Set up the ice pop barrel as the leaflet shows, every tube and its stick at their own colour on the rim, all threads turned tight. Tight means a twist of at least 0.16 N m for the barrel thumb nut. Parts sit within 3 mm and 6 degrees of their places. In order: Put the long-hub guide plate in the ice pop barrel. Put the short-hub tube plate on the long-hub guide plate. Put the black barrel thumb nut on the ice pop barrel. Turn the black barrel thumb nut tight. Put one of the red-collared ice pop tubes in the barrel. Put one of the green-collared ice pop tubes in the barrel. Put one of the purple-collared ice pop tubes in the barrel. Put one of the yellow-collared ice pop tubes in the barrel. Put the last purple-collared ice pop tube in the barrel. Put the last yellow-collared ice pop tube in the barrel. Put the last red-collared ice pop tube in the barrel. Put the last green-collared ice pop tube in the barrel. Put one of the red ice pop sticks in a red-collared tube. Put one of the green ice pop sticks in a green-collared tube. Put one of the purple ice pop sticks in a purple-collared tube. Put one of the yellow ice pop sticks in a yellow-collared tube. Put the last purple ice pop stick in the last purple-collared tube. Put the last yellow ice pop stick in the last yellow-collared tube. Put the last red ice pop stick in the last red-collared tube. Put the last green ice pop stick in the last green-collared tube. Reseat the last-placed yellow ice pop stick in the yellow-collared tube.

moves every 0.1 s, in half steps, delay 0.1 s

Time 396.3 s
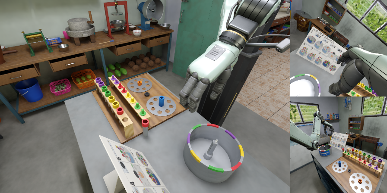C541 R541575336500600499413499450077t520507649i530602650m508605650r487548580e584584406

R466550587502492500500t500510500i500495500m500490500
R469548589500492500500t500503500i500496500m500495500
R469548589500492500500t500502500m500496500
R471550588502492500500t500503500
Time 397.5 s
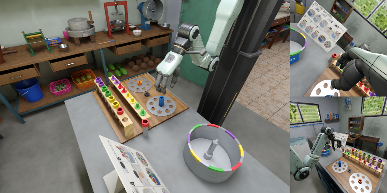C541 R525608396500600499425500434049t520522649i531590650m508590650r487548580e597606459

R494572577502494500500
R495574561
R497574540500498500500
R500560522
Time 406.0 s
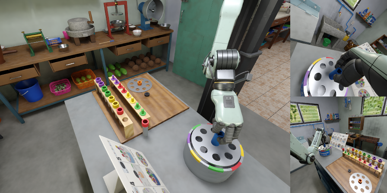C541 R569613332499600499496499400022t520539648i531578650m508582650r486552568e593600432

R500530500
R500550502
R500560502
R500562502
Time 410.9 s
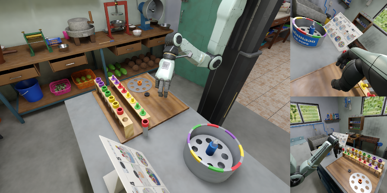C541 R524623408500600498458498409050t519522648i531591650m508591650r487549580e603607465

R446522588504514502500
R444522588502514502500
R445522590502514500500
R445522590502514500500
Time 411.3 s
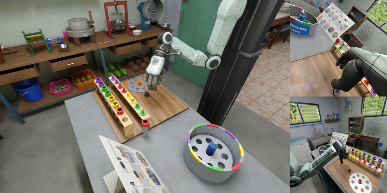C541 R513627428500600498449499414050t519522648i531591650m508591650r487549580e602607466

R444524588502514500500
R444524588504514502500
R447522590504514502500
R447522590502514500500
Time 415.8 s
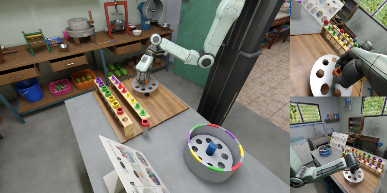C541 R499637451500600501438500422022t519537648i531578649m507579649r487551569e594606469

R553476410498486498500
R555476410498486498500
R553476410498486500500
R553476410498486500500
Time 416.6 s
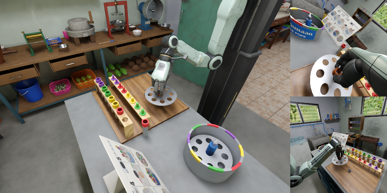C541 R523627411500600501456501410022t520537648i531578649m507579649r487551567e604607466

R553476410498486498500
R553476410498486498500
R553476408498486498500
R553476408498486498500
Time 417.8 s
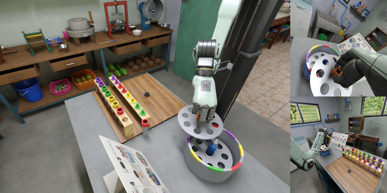C541 R558612350499600501486501401022t520537648i531578649m507579649r487551567e593603443

R548496416498488498500
R541508429498490500500
R525516458498494500500
R509518485
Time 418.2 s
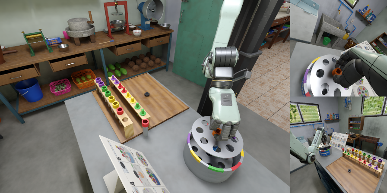C541 R568612333500600501495501400022t520537648i531578649m507579649r487551567e592600431

R500510498
R498502500
R498500500498500500500
hold
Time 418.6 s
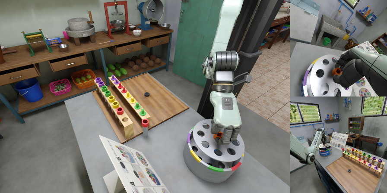C541 R568614332500600500495500400022t520537648i531578649m507579649r487551567e593600431

R500498500
Ri497488497
hold
hold
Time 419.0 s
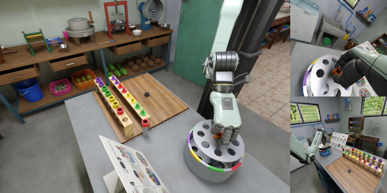C541 R568615332500600500495500400022t520537648i531578650m507579649r487551567e593600432

hold
R500510500498496500500
R500522502498492498500
R498526502
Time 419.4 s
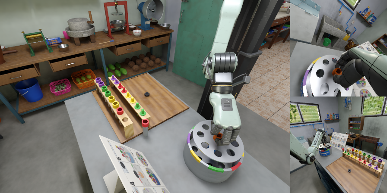C541 R568616332500600500497500400022t520537648i530578650m507579649r487551567e593600432

R498524500500496500500
R500524500
R502524500
R500524502
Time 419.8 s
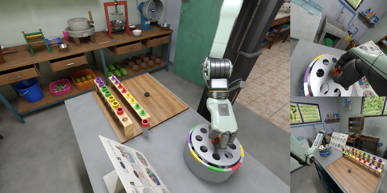C541 R568622332501600500500500400022t520537648i530578650m507579649r487551567e593601434

R500520502
hold
R500502500
hold
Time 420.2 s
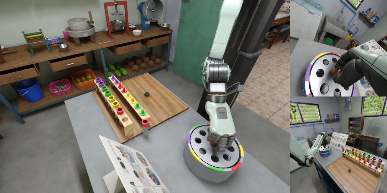C541 R568626332501600499500499400022t520537648i530578650m507579649r487551567e594602436

Rt501522493m501490497
hold
hold
hold
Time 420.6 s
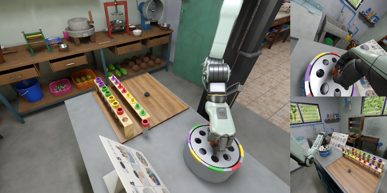C541 R568626332500600499500499400022t520537648i530578650m508579650r487551567e594602436

hold
Rt501512497i499494498m500495498
Rt501500500i500499500m500499500
Rt500499500i500501500m500501500
hold
Rt500500499i500501500m500501500
Rt500499500i500501500m500501500
Ri500502500m500502500
Rt500499500
hold
Rt500498500m500499500r500498505
Rt500497501r500499506
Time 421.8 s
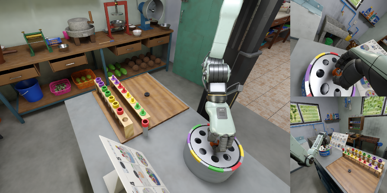C541 R568626332500600499500499400030t520534648i531582650m508583650r487551567e594602436

Rr500500508
Rr500499506
R500492500t500496500i500503500m500503500r500498505
R500478500t500493500i500507500m500507500r500498503
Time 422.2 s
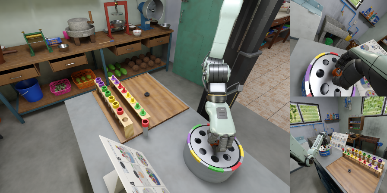C541 R568626332500600499500499400032t520531649i531582650m508582650r487549576e594602436

R498452502t500491500i500508500m500508500r500499502
R495426508t500494500
R482426525r500500501
R464452555
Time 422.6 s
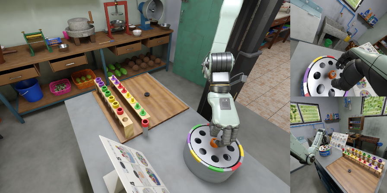C541 R567613333500600499500499400049t519522649i531590650m508590650r487548579e592600433

R452484576
R446510586
R444522586502502500500
R446526584
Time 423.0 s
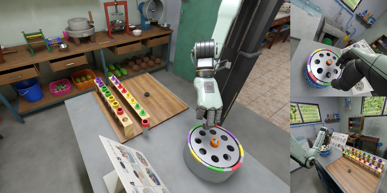C541 R557611350500600499500499400050t519522649i531591650m508590650r487548579e590602439

R446526584
R446526584
R444526586
R444526586
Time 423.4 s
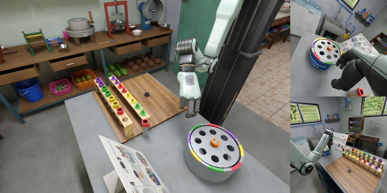C541 R545617369500600499499499400050t519522649i531591650m508590650r487548579e592605451

R446524584502502500500
R446524584
R444526584
R444526584
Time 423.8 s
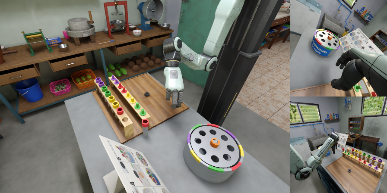C541 R533622388501600499498499400050t519522649i531591650m508590650r487548579e593606458

R446526584
R446526584
R444526584
R444526584
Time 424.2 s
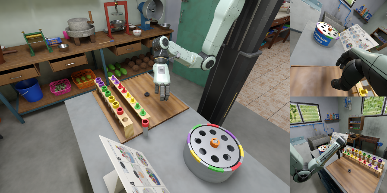C541 R521627407501600499498499400050t519522649i531591650m508590650r487548579e592606461

R444524584502502502500
R444524584
R446530584
R448536580
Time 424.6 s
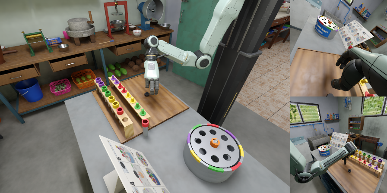C541 R509633426500600499498499400050t519522649i531591650m508590650r487548579e586605464

R457546565
R471558544
R486556523
R495538508
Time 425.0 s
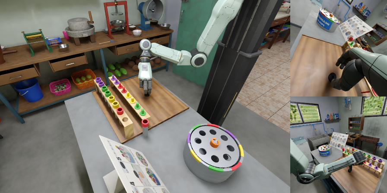C541 R502644439501600499498499400050t519522649i531591650m508590650r487548579e581604467

R500518502
R500506500
hold
hold
hold
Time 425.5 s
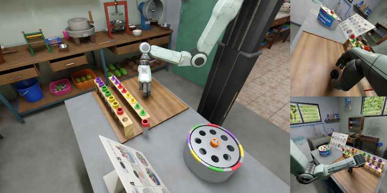C541 R501648440500600500497500400050t519522649i531591650m508590650r487548579e581604468

hold
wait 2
R502510500t500505500i500496500m500496500
R502520500t500506500i500495500m500495500
R500520500t500506500i500495500m500495500
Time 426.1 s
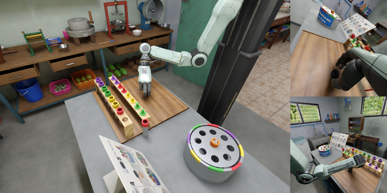C541 R501649440500600500497500400045t519524649i531589650m508589650r487548579e582604468

R500514500t500505500i500495500m500495500
R500508500t500504500i500495500m500495500
R500504500t500504500i500495500m500495500
R500502500t500504500i500495500m500495500
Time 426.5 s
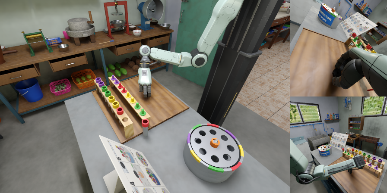C541 R501652439500600500497500400033t520530649i531582650m508582650r487548579e582604468

Rt500501500i500495500m500499500
Ri500499500m500499500
Rt500508498i499497499m500496498r500500499
R500498500t501515496i499495498m500493497r500500496
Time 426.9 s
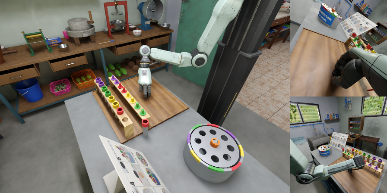C541 R501652439500600500497500400030t520531649i531579650m508581650r487548579e582604468

R500486500i499494498
R504470496t501514497m500493498r500500496
R516452475500494500500i499494499r500500497
R530444452500486500500r500500497
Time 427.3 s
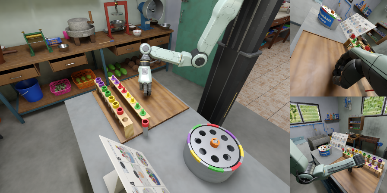C541 R502648438500600500498500400028t520533649i531579650m508580650r487548575e582604468

R541454435502480500500m500492498r500501497
R548468422500476498500t501516496i499492498m499491497r500501497
R552474418500474498500t501518495r500501497
R554476418500474498500t501519495i499491498m499490497r500501497
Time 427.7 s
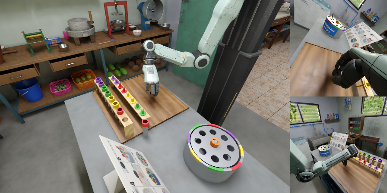C541 R512638423500600501514501401027t520533649i531578650m508580650r487549571e584604464

R552476418498476498500t501520494
R552476416498476498500r500501498
R554476416498474498500
R554476416498474500500t501519495i499491497m500490496r500502499
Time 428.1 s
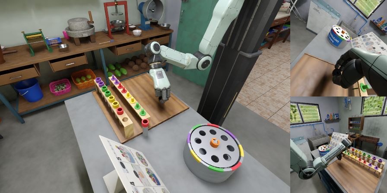C541 R523633404500600501533501406026t520533648i531578650m507580650r487550568e584604459

R552474416498474500500
R552474416498474498500
R552476416498476498500
R554476416498476498500
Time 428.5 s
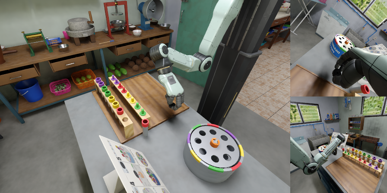C541 R535627386499600501551501414026t520533649i531577650m508579650r487552567e582603452

R554476416498474498500
R552476416498474498500
R552474416498476498500
R552474416498476498500
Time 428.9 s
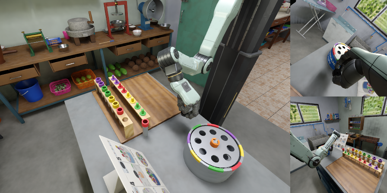C541 R546622367499600501567501426026t520533649i531577650m508579650r487552567e579600441

R552476416498474498500
R552476416498474498500
R552476416498476500500
R552476416498476500500
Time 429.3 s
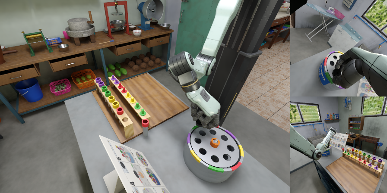C541 R558617348500600501580501440026t520533649i531577650m508579650r487552567e577594427

R548484424498478498500
R540494439498482498500
R523504464498488500500
R507510487
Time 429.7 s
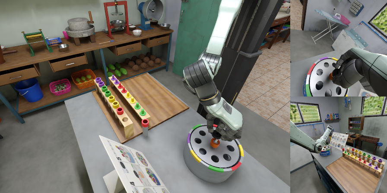C541 R568614333500600501589500454026t520533649i531577650m508579650r487552567e577587413

R500508498
hold
hold
hold
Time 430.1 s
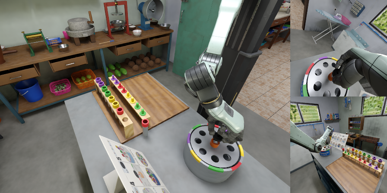C541 R568616332500600500589500454026t520533649i531577650m508579650r487552567e577586412

hold
hold
hold
R502502500503500508500
R504506498505500514500
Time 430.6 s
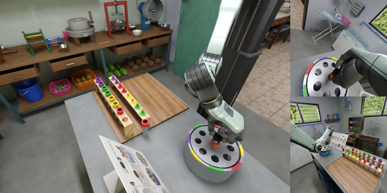C541 R568616332500600500589500454026t520533649i531577650m508579650r487552567e577586412

R504512498503500510500t500520494
R502514498500500504500
R500512500
R498506502
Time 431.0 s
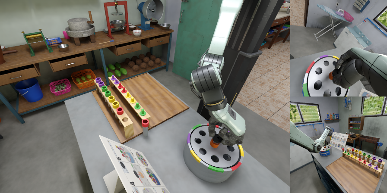C541 R568618331493600502589507454026t519533649i531577649m508579650r487552567e579587412

hold
R500500500
hold
hold
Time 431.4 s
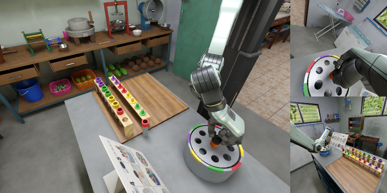C541 R568619332493600502589507454026t519533648i531577649m508579650r487552567e579587412

hold
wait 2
R500500500498508496500t502524493i498490497m500488496
R498500500497516492500t502525492i498489497m500487496
R498500500497518490500t502526492
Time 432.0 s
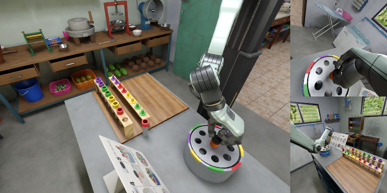C541 R568619332495600502587505451026t519534648i531577649m508579650r487552567e579587413

R498502500497522490500t502523493i498490497m500488495
R500502500498542494500t502518495i498492498m500490496
R502502498498564498500t503520494i498491497m500488495
R502502498498574500500t503523493i498490497m499487495
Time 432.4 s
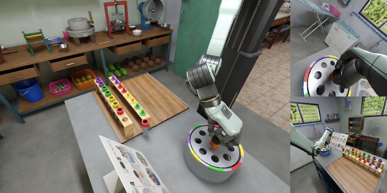C541 R568619332500600501571501429026t519534648i531577650m508580650r487552567e580591418

R502502500498576500500t503526492i498488497m499486495
R502502498500578500500
R502502498500576500500i498488496
R500504498498574502500
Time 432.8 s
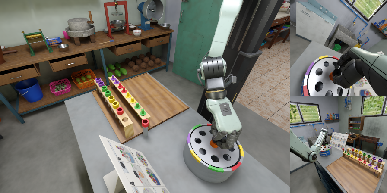C541 R569619331501600501520501402025t519534648i531577650m508580650r487552567e589598429

R500504500498574502500
R500504500500572500500
R500504498500572500500
R500504500500574502500
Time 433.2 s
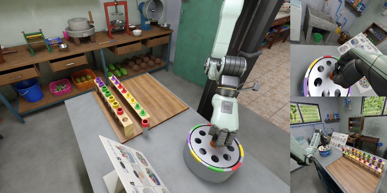C541 R569619331501600500465501406025t519534648i531576650m508580651r487552567e596601434

R500504500500576502500
R500504500500576502500
R498504500502576502500
R498504500502576502500
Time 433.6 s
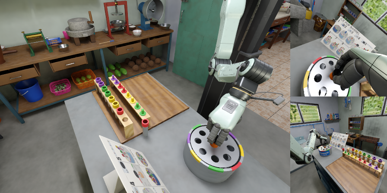C541 R569619331501600499419500441025t519534648i531577650m508580651r487552567e601600430

R498502500502576502500
R500502500502564502500
R500502502502546502500
R500502502502524502500
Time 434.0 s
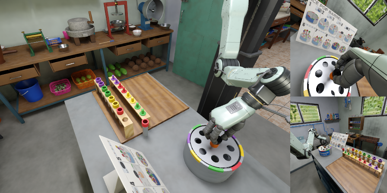C541 R568619330501600499401500488025t519534648i531577650m508580651r487552567e603595419

R500502502502508502500
hold
R500502502500500500500t504524493i498490497m500486494
Rt503519495i499492498m500488495
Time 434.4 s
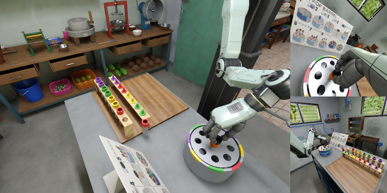C541 R568619330500600500400500496025t519534648i531577650m508580651r487552567e604594416

Rt502514497i499494499m500491497r500499501
R500504502t500506499i500497499m500496499
R500506502502496500500t499500500i500499500m499500500r500501500
R500506502502494500500i500500499m500501500r500501499
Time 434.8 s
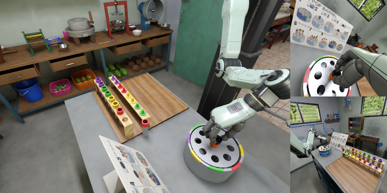C541 R568619331500600500400500495027t519533649i531578650m508580651r487551568e604594416

R500506502500494500500t500500499i499500500
R500506502500492500500i499501500m500501500
R500504500500486500500t500499500i499502500m500502500
R502504502500474500500t499495500i500506499m500506499r500499503
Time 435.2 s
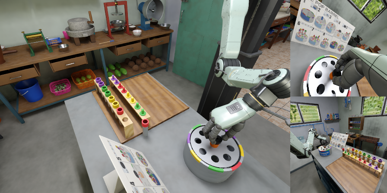C541 R568619331500600500401500490030t520531648i531579650m508582651r487552567e604594417

R500502502500462500500t500494500i500507499r500498506
R500500502500448500500i500506500m500503499r500499506
R500500502500434500500t500499500i500502501r500499507
R500498502498428500500m500499500r500499506
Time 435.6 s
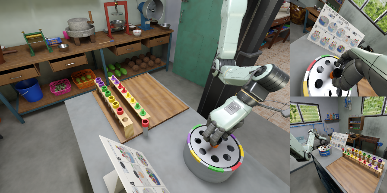C541 R569620331500600501410501457042t519526648i530587649m508587650r487551573e603598424

R500498502498428500500i500499500r500498505
R500500500498430500500
R500500500498430498500r500499502
R500498502500428498500
